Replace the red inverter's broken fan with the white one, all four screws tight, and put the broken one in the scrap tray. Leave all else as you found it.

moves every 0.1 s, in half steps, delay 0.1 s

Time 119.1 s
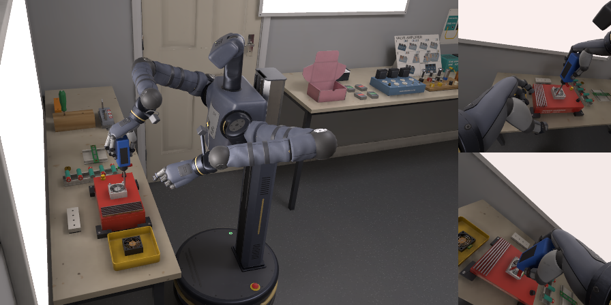C531 R423699570495600497410494458036t515517624i519567626m504567625r488554619l472560609e428654661 L465703548462569561585500552050t515498624i515409625m506457574r490460566l479461560e583659535

R498516500
hold
hold
R500516500
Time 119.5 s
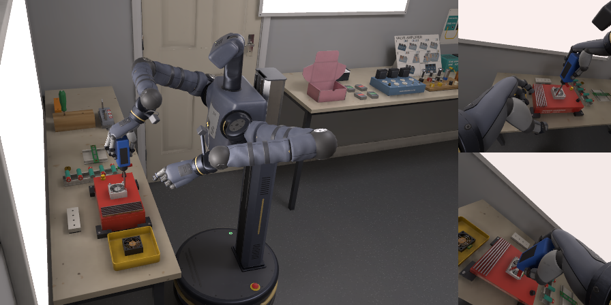C531 R423699570495600497410494458036t515517624i519567626m504567625r488554619l472560609e428655661 L465703548462569561585500552050t515498624i515409625m506457574r490460566l479461560e583659535

hold
Rt501541487m501484494
hold
hold
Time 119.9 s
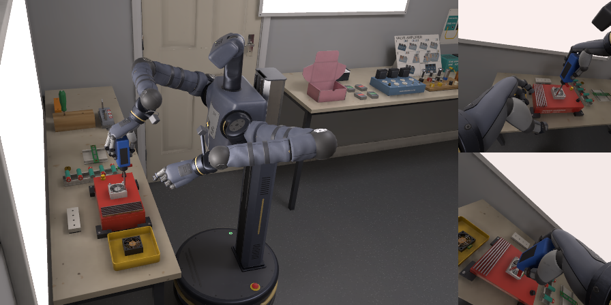C531 R423699570495600497409495458036t515517624i519567626m504567626r488554619l472560609e428655661 L465703548462569561585500552050t515498624i515409625m506457574r490460566l479461560e583659535

hold
hold
hold
R500516500
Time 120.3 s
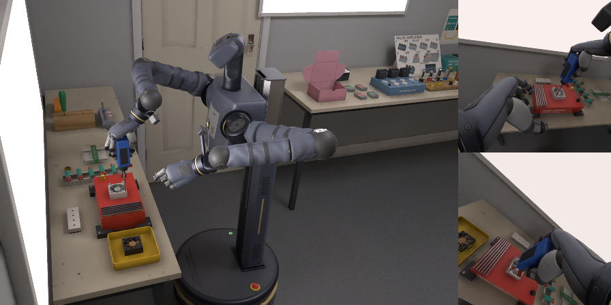C531 R423700570495600497409495458036t515516624i519567626m504567626r488554619l472560609e428655661 L465703548462569561585500552050t515498624i515409625m506457574r490460566l479461560e583659535

hold
hold
hold
hold
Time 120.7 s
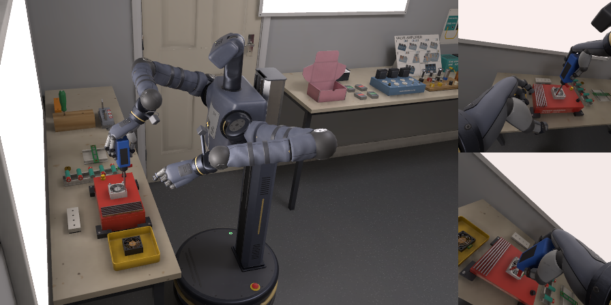C531 R423700570495600497409494458036t515516624i519567626m504567626r488554619l472560609e428655661 L465703548462569561585500552050t515498624i515409625m506457574r490460566l479461560e583659535

hold
R498514500t502541486
R498516500
hold
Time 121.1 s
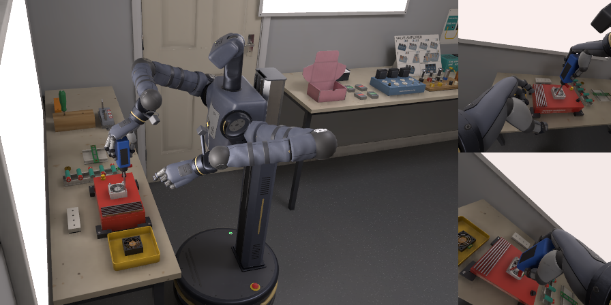C531 R423700570495600497410494457036t514516624i519567626m504567626r488554619l472560609e428655661 L465703548462569561585500552050t515498624i515409625m506457574r490460566l479461560e583659535

hold
hold
Rt507541487i501475491
hold
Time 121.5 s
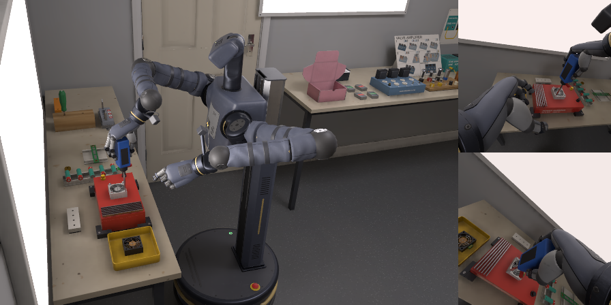C531 R423700569495600496410494457036t509517624i519566626m505569626r487556620l472560609e428655661 L465703548462569561585500552050t515498624i515409625m506457574r490460566l479461560e583659535

R498516502t511541487i500476491m500482493
Rt513541487
Rt514541487
hold
Rt515541486
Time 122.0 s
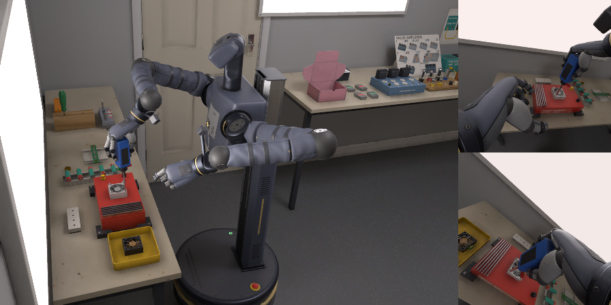C531 R423700569495600496410494456036t509517623i522566626m505570626r488556620l472560609e427655662 L465703548462569561585500552050t515498624i515409625m506457574r490460566l479461560e583659535

R498510502504504498500
R500494502t517542486m499481492
R500482500504500498500
R502480500502490500500
R502480502500482500500t517542485r501495498
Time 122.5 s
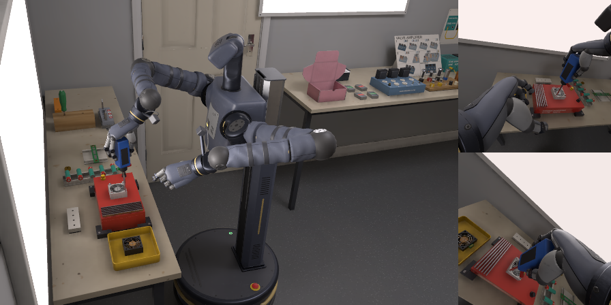C531 R422700569496600497411495454036t510517624i522566626m505569626r488556620l472560609e427655662 L465704547462569561585500552050t515498624i515409625m506457574r490460566l479461560e583659535

R504480502500478500500t507542486i498475490m500484494r500497499
R504478502498480500500
R504476500498484500500t504542486r500501500
R504492502502488500500
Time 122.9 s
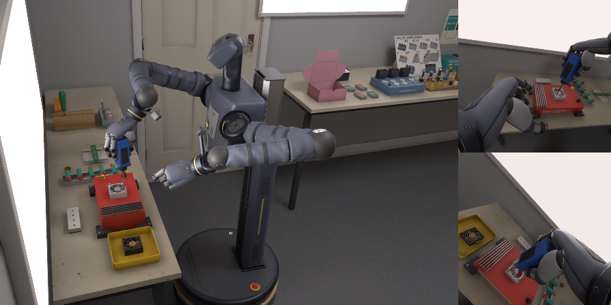C531 R422697569496600496420494440036t515516624i522566626m504568626r488554620l472560609e425656665 L464703547462569561585500552050t515498624i515409625m506457574r490460566l479461560e583659535

R500498500502490500500
R498496500500488498500
R498494504500482498500r500499500
R490492508
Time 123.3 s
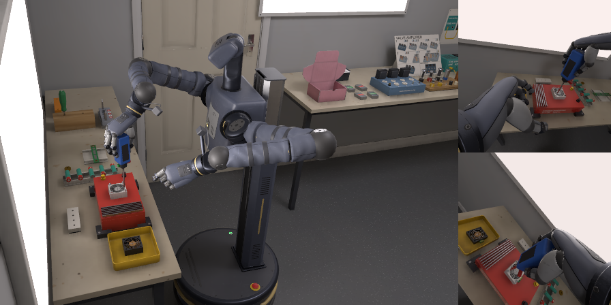C531 R423696569497600496426495433036t514517624i522566626m504568626r488554620l472560609e424657667 L465703547462569561585500552050t515498624i515409625m506457574r490460566l479461560e583659535

R474492515500510500500e500488510
R463494519500528500500t505542486r500502501
R457494521502534502500
R457494521502534502500
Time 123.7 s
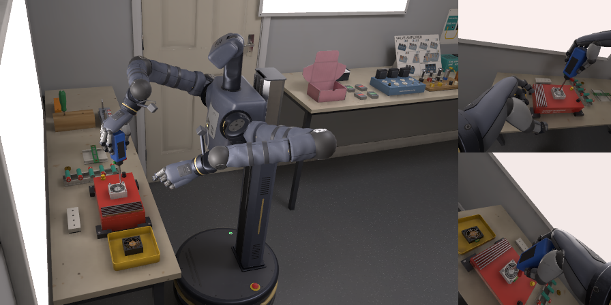C531 R418695572497600496423495436036t514516624i522566626m504568626r488554620l472560609e424656669 L465703547462569561585500552050t515498624i515409625m506457574r490460566l479461560e583659535

R461494519502532502500
R468498515500526500500
R480510511500516500500
R490516506502508502500
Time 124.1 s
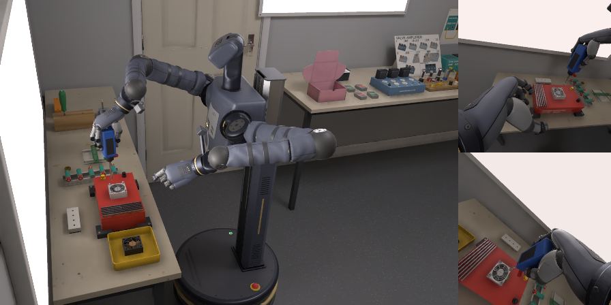C531 R409694576496600498410495456036t514517624i522567626m504568626r488554620l472560609e424654669 L465703547462569561585500552050t515498624i515409625m506457574r490460566l479461560e583659535

R498510502
R502500500500500500500
hold
hold
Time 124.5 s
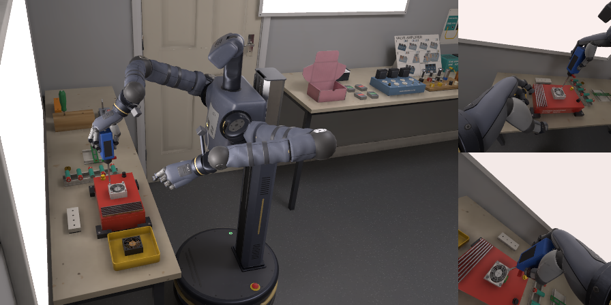C531 R407697577495600499409495459036t514517624i522567626m504568626r488554620l472560609e424655668 L465703547462569561585500552050t515498624i515409625m506457574r490460566l479461560e583659535

R500500500
R498506498
R498510498
R500512500
R502512500
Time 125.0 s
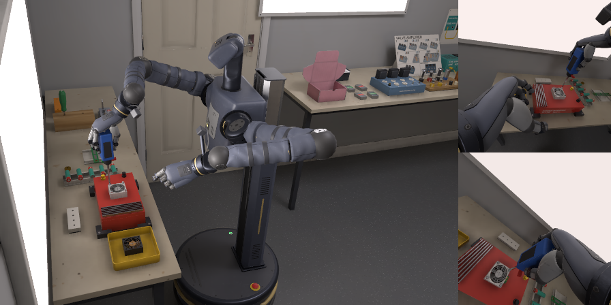C531 R407698576495600499409495459036t514517624i522567626m504568626r488554620l472560609e424656668 L465703547462569561585500552050t515498624i515409625m506457574r490460566l479461560e583659535

R500514502
R500516500
R498518500
hold
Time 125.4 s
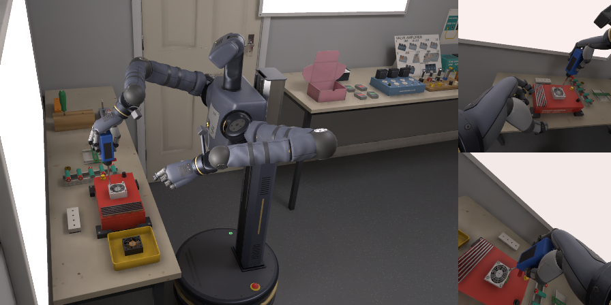C531 R407699576495600498409494459036t514517624i522566626m504568626r488554620l472560609e424657668 L465703548462569561585500552050t515498624i515409625m506457574r490460566l479461560e583658535

hold
R500518500
hold
hold
